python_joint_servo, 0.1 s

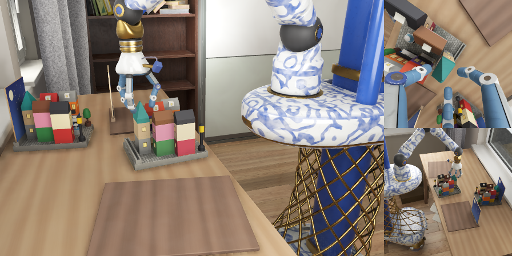R joints -32 48 -58 102 48 60 -52, 520 -66 162, -1 2 -100, 99 13 -1, 52, tips 0 -44 146, 25 14 147, -25 15 146. Torso joints 530. Base. Camera 617 835 447, -26 -89 -37, -96 28 -1
arm.servo_j([-0.558, 0.833, -1.011, 1.783, 0.842, 1.040, -0.916])
arm.gripper.move(0.052)
arm.move_thumb(0.000, -0.044, 0.146)
arm.move_index(0.025, 0.014, 0.147)
arm.move_middle(-0.025, 0.015, 0.146)
torso.move(0.530)
base.move(0.000, 0.000, 0.000)

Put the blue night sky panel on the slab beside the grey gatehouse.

arm.servo_j([-0.641, 0.742, -1.068, 1.838, 0.761, 1.056, -1.001])
arm.move_index(0.025, 0.015, 0.147)
